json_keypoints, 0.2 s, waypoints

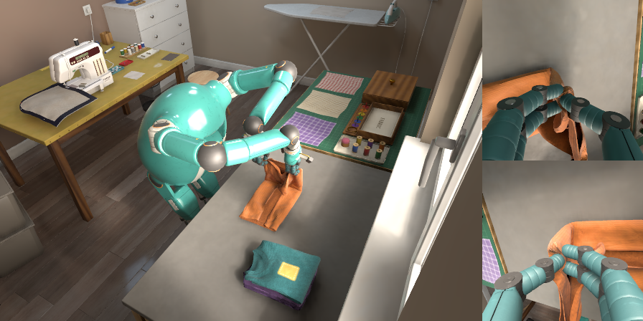R 525 17 149, 0 37 -93, -4 -93 -37, 0, tips 0 -6 143, 12 7 145, -12 6 145. L 385 12 149, 1 37 -93, 20 91 36, 0, tips 0 6 143, 12 -7 145, -12 -7 145. Base. Camera 920 -1004 1066, -42 66 -62, 86 51 -5
{"right": {"points": [524.9, -27.3, 261.0, 525.1, 26.1, 153.1, 524.3, 7.6, 145.8], "thumb": [0.0, -6.0, 142.6], "index": [11.5, 6.9, 145.4], "middle": [-11.5, 5.9, 144.9]}, "left": {"points": [384.6, -31.8, 261.1, 387.3, 21.3, 153.1, 383.2, 3.0, 145.9], "thumb": [0.0, 5.6, 142.6], "index": [11.5, -7.1, 145.1], "middle": [-11.5, -7.1, 145.4]}, "base": [0.0, 0.0, 0.000]}

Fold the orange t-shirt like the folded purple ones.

{"right": {"points": [524.9, -41.1, 259.9, 525.4, 13.8, 152.8, 524.6, -4.6, 145.1], "thumb": [0.0, 8.9, 134.5], "index": [11.5, -7.9, 138.3], "middle": [-11.5, -6.7, 138.8]}, "left": {"points": [384.6, -44.5, 260.1, 387.2, 10.0, 152.7, 383.0, -8.1, 145.3], "thumb": [0.0, -9.6, 134.4], "index": [11.5, 6.3, 138.9], "middle": [-11.5, 7.6, 138.4]}}
